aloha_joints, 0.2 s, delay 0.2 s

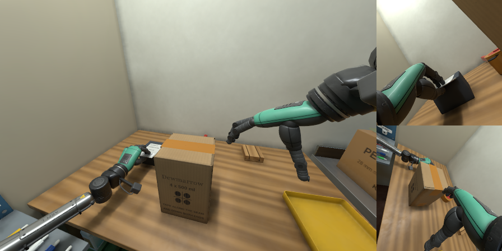R joints 76 55 -25 128 90 -97 22, 404 -151 264, 4 4 -100, 74 67 6, 96, tips 15 -28 114, 21 121 115, 4 122 116, -13 122 112, -29 118 91. L joints 39 56 -43 106 -38 -23 95, 654 209 80, 80 -19 -57, -55 15 -82, 3, tips 15 -38 125, 24 -56 127, 7 -56 127, -10 -40 66, -21 -39 59. Torso joints 205. Base. Head 1 13. Camera 173 2 438, 92 2 -40, 2 -100 0
[0.677, 0.969, -0.751, 1.843, -0.660, -0.396, 1.665, 0.03, 0.015, -0.038, 0.125, 0.024, -0.056, 0.127, 0.007, -0.056, 0.127, -0.010, -0.040, 0.066, -0.021, -0.039, 0.059, 1.324, 0.962, -0.438, 2.239, 1.563, -1.686, 0.389, 1.00, 0.015, -0.028, 0.114, 0.021, 0.121, 0.115, 0.004, 0.122, 0.116, -0.013, 0.122, 0.112, -0.029, 0.118, 0.091, 0.205, 0.000, 0.000, 0.000, 0.020, 0.235]

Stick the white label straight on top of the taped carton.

[0.676, 0.968, -0.752, 1.841, -0.660, -0.394, 1.666, 0.00, 0.019, -0.067, 0.110, 0.020, -0.039, 0.118, 0.005, -0.040, 0.117, -0.010, -0.040, 0.063, -0.021, -0.039, 0.057, 1.326, 0.960, -0.440, 2.239, 1.562, -1.687, 0.390, 1.00, 0.015, -0.028, 0.114, 0.021, 0.122, 0.114, 0.004, 0.122, 0.116, -0.013, 0.122, 0.112, -0.029, 0.118, 0.091, 0.205, 0.000, 0.000, 0.000, 0.020, 0.235]
